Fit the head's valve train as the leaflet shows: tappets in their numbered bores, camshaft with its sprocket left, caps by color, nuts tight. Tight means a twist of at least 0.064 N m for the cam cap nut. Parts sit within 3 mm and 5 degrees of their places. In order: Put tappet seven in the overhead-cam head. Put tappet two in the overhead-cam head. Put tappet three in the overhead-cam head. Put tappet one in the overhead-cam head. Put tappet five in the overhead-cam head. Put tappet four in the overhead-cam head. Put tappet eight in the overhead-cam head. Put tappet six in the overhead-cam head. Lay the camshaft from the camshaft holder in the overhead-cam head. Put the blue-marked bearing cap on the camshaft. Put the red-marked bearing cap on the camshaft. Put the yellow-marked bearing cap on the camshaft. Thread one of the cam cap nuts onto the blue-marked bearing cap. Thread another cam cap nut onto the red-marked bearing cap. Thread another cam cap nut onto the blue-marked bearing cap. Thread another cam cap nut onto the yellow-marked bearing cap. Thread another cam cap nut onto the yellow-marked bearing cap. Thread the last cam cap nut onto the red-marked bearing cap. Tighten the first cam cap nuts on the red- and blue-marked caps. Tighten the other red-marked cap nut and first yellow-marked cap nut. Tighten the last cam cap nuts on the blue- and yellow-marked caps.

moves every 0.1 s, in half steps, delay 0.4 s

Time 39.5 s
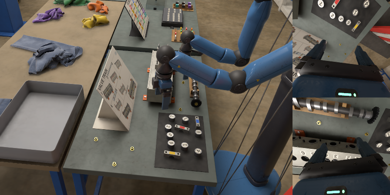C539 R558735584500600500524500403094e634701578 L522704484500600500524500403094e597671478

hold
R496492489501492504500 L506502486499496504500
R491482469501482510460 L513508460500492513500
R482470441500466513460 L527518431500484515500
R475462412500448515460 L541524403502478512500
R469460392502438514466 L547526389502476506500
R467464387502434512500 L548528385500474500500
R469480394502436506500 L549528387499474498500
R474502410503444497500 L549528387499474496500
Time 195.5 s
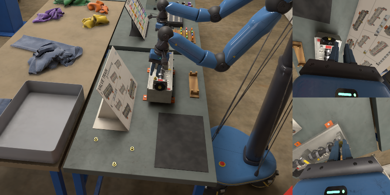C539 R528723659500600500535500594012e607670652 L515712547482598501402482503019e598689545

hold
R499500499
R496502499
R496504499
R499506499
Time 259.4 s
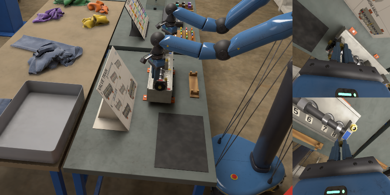C539 R541727657500600500446500584012e617682637 L518727559500600499465501594012e594667536

hold
R500498500500500500500
R502498499
L502498499
hold
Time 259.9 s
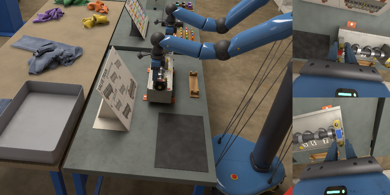C539 R541727657500600500508500600027e617682637 L518727559500600500512500599026e594667536

hold
hold
R500500500500450500500 L501500502500450500500
R500500500500400500500 L501500502500400500500
R500498500500384500500 L500498500500384500500
R500498500500382500500 L502498499500382500500
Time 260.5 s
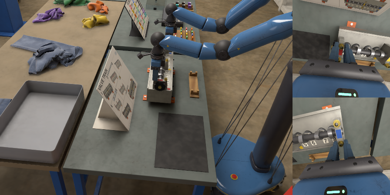C539 R541727657500600500508500600019e617682637 L518727559500600500511500599019e594667536

R500500500500382500500 L502500499500382500500
R500500500500382500500 L500500500500382500500
R503500500500382500500 L500498500500382500500
R503498500500382500500 L500498500500382500500
R500498500499382498500 L502500499500382500500
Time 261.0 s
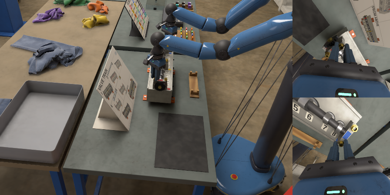C539 R541727657500600500433500574019e617682637 L518726559500600500435500576019e594667536

R500500500499382498500 L500500500500382500500
R500500500500382500500 L500500500500382500500
R500500500500382500500 L500498500500382500500
R500498500500382500500 L503500500500382500500
R502498499500382500500 L503500500500382500500
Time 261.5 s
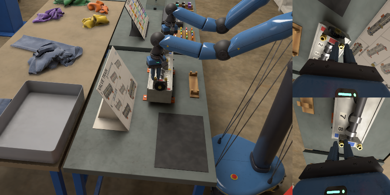C539 R541727657500600500408500461019e617682637 L518727559500600500407500464019e594667536

R502500499500382500500 L500500500500382500500
R500500500500382500500 L500498500500382500500
R500500500500382500500 L500498500500382500500
R500498500500382500500 L500500500500382500500
R500498500500382500500 L500500500500380500500
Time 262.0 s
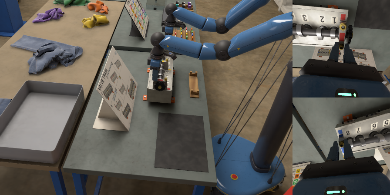C539 R541727657500600500495500400019e617682637 L518727559500600500491500400019e595667536

R500498500500382500500 L502498499500382500500
R503500500500382500500 L502498499500382500500
R503500500500384500500 L500500500500384500500
R500500500500398500500 L500500500500398500500
R500500500500418500488 L500498500500418500488
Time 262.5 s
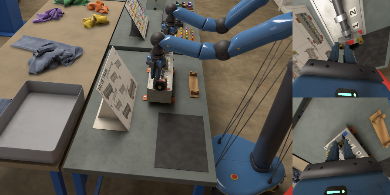C539 R541727657500600500588500452019e617682637 L518727559500600500586500449019e594667536

R500498500500454500500 L500500500500454500500
R502498499500484500500
L502498499498498501500
L500498500
hold
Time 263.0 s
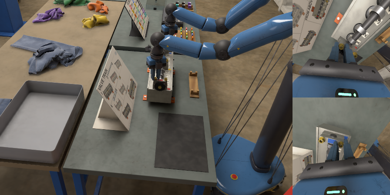C539 R541727657500600500591500540019e617682637 L518727559500600500593500538019e594667536

hold
R503500500
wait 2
R503500500500552500500 L500498500501550502500
R503500500500602500500 L500498500501600502500
R503500500500616500500 L500498500500616500500
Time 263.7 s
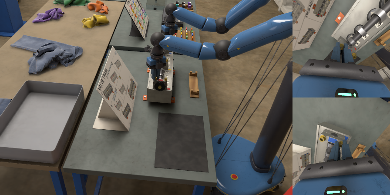C539 R541727657500600500590500543012e617682637 L518727559500600500592500540012e594667536

R503500500500618500500 L500498500500618500500
R503500500499618498500 L500498500500618500500
R503500500499620498500 L500498500500618500500
R503500500500620500500 L500498500500618500500
R503500500500618500500 L500498500500618500500
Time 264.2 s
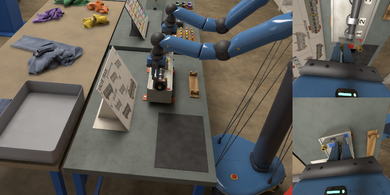C539 R541727657499600500597501475012e618682637 L518727559500600500596500471012e595667536

R501500502499618498500 L500498500500618500500
R501500502499618498500 L500498500500618500500
R501500502500618500500 L500498500500618500500
R502500503500618500500 L500498500500618500500
R502500503500618500500 L500498500500618500500
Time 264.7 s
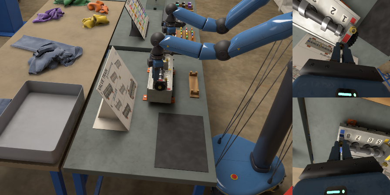C539 R541727657499600500519500402012e618682637 L518727559500600500516500401012e595667536

R502500503502618499500 L500498500500618500500
R502500503502620499500 L500498500500618500500
R502500503500620500500 L500498500500618500500
R502500503500618500500 L500498500500620500500
R502500503500618500500 L500498500500618500500
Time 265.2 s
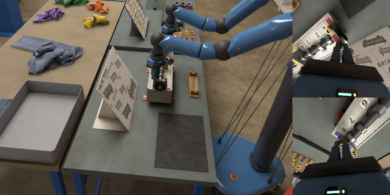C539 R541727657500600500420500440012e617682637 L518727559500600500418501443012e594667536

R502500503502618499500 L500498500501618502500
R504500502500618497500 L500498500501618502500
R504500502500618500500 L500498500500618500500
R504500502500616500500 L500498500500616500500
R504500502500602500500 L500498500501602502500
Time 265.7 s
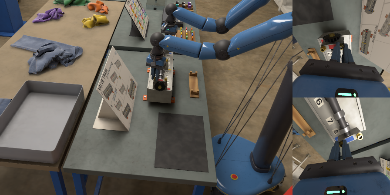C539 R541727657500600500411500546012e617682637 L518727559501600500413501549012e594667536

R504500502500582497515 L500498500501582502514
R504500502500548497507 L500498500500548500507
hold
R504500502500502500500
hold
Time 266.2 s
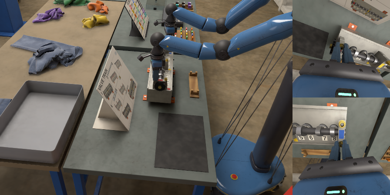C539 R541727657499600500494500600012e618682637 L518727559500600500497500600012e594667536

hold
hold
hold
hold
hold
R500500500500450500500 L503500500500450500500
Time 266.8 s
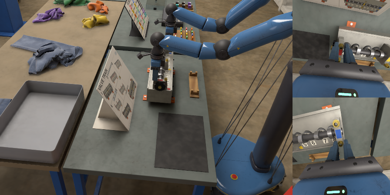C539 R541727658500600500508500600019e618682638 L518727559500600500511500599019e594667536

R500500500500400500500 L502500499498402501500
R500498500500384500500 L500500500498384501500
R500498500500384500500 L500500500500382500500
R502500499500382500500 L500498500500382500500
R502500499500382500500 L502498499500382500500
R500500500500382500500 L503498500500382500500
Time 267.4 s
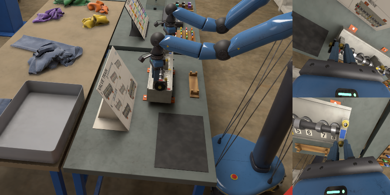C539 R541727657500600500461500592019e617682638 L518727559500600499464501593019e594667536

R500498500500382500500 L500500500500382500500
R500498500500382500500 L500500500500382500500
R500500500500382500500 L500500500500382500500
R502500499500382500500 L500500500500382500500
R503500500500382500500 L500498500500382500500
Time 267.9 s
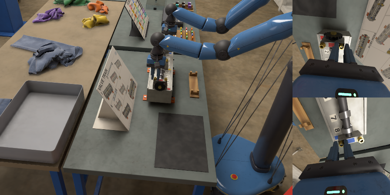C539 R541727657500600500401500516019e617682637 L518727559500600500402500519019e594667536

R501500502500382500500 L502498499500382500500
R500498500500382500500 L502500499500382500500
R500498500500382500500 L500500500500382500500
R500498500500382500500 L500498500500382500500
R500500500500382500500 L500498500500382500500
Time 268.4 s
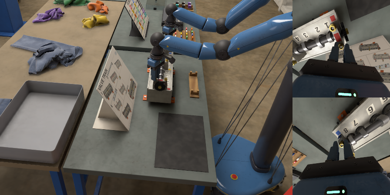C539 R541727657500600500452500412019e618682637 L518727559500600500450500414019e594667536

R500500500500382500500 L501500502500382500500
R502500499500382500500 L501500502500382500500
R502498499500382500500 L502500499500382500500
R500498500500382500500 L502498499500382500500
R500500500500384500500 L500498500500386500500
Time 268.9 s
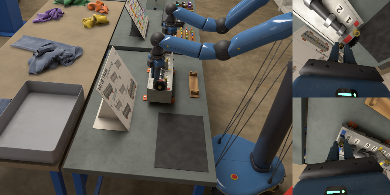C539 R541727657500600500549500413019e618682637 L518727559500600500546500411019e594667536

R500500500501398502500 L500500500500398500500
R500500500501418502488 L500500500500418500488
R502498499500454500500 L502500499500452500500
R502498499500484500500
R500498500500498500500
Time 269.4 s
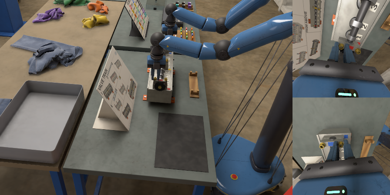C539 R541727657500600499600500505019e617682638 L518727559500600500600500502019e594667536

R501500502
hold
hold
hold
R503500500500550500500 L500498500498550501500
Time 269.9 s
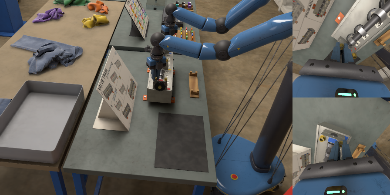C539 R541727657500600500590500543012e617682637 L518727559500600500592500540013e594667536

R503500500500600500500 L500498500498600501500
R503500500500618500500 L500498500500616500500
R504500502500620500500 L500498500500618500500
R504500502499620498500 L501498502500618500500
R504500502499620498500 L501498502500618500500
R503500500500618497500 L501498502500618500500
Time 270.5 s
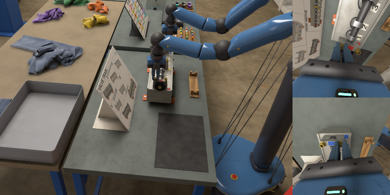C539 R541727657499600500600501497012e618682637 L518727559500600500600500493012e595667536

R503500500500618497500 L501498502500618500500
R503500500500620500500 L503498500500618500500
R502500503500620500500 L503498500500618500500
R502500503500618500500 L502498499500618500500
R502500503500618500500 L502498499499618498500
